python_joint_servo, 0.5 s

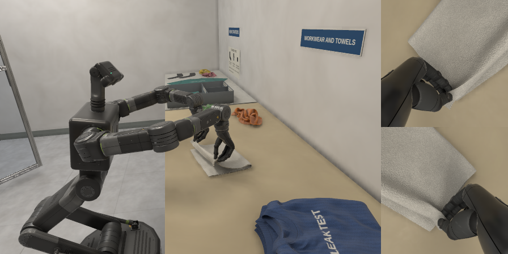R joints 114 26 -101 67 101 -86 27, 590 -155 883, -51 -12 -85, 83 20 -53, 0, tips 14 43 123, 16 60 126, 3 55 126, -13 50 122, -27 52 110. L joints 109 27 -91 87 90 -90 64, 527 87 867, -50 -2 -87, -87 -5 50, 0, tips 15 -39 125, 21 -54 126, 5 -54 126, -12 -47 121, -28 -49 109. Torso joints 164. Base. Camera 389 -1172 1458, 8 92 -37, 99 -11 -6
right.servo_j([1.998, 0.449, -1.760, 1.172, 1.758, -1.493, 0.471])
right.gripper.move(0.000)
right.move_thumb(0.014, 0.043, 0.123)
right.move_index(0.016, 0.060, 0.126)
right.move_middle(0.003, 0.055, 0.126)
right.move_ring(-0.013, 0.050, 0.122)
right.move_little(-0.027, 0.052, 0.110)
left.servo_j([1.896, 0.473, -1.584, 1.525, 1.572, -1.571, 1.108])
left.gripper.move(0.000)
left.move_thumb(0.015, -0.039, 0.125)
left.move_index(0.021, -0.054, 0.126)
left.move_middle(0.005, -0.054, 0.126)
left.move_ring(-0.012, -0.047, 0.121)
left.move_little(-0.028, -0.049, 0.109)
torso.move(0.164)
base.move(0.000, 0.000, 0.000)

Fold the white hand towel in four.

right.servo_j([1.980, 0.454, -1.758, 1.176, 1.733, -1.447, 0.471])
right.move_thumb(0.019, 0.072, 0.107)
right.move_index(0.019, 0.039, 0.117)
right.move_middle(0.004, 0.045, 0.120)
left.servo_j([1.884, 0.476, -1.591, 1.524, 1.537, -1.545, 1.105])
left.move_thumb(0.020, -0.076, 0.105)
left.move_index(0.019, -0.032, 0.116)
left.move_middle(0.005, -0.043, 0.121)
